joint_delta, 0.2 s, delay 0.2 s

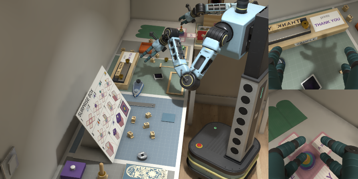R joints 51 61 -62 102 -151 61 -25, 618 -347 103, 71 -20 -67, -28 -96 0, 26, tips 19 -21 131, 19 21 131, -19 21 131, -19 -21 131. L joints 4 37 -2 137 24 -96 123, 471 291 152, 64 9 -77, 14 -99 0, 112, tips 19 66 131, 19 -66 131, -19 -66 131, -19 66 131. Torso joints 675. Base. Camera -641 1844 1208, 51 -64 -57, -79 -62 0

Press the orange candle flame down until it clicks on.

R486492493487478486514499t500500500i500500500m500500500r500499500 L503500497497499500500500 B500500500
